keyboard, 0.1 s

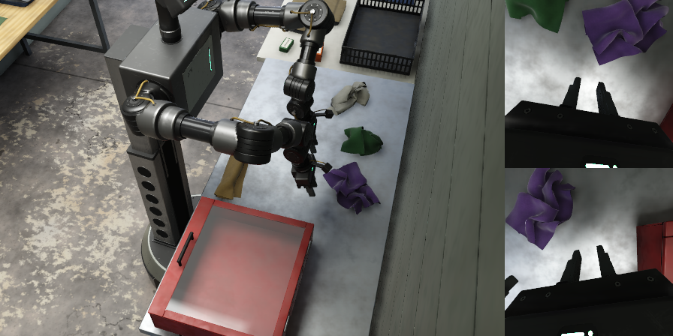R 169 1423 1084, 29 96 -4, -23 3 -97, 30. L 189 1426 1282, 28 96 -7, -18 -1 -98, 30. Base. Camera 1545, -2 77 64, 100 3 0

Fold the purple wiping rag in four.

R> d13 f3 s3 q3 l1 L> d4 f4 s5 q1
